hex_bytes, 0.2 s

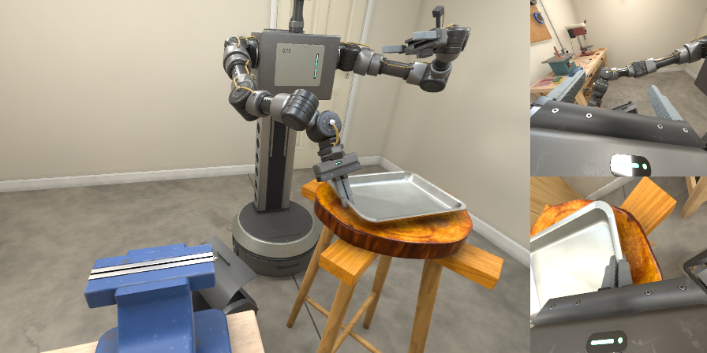R 238 383 602, 35 82 -44, -93 27 -25, 3. L 413 5 919, -94 7 -34, -30 34 89, 110. Camera 1264, 2 47 88, 100 -5 0

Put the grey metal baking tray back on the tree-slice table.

7F780680A800800800FF3800800800800800800000
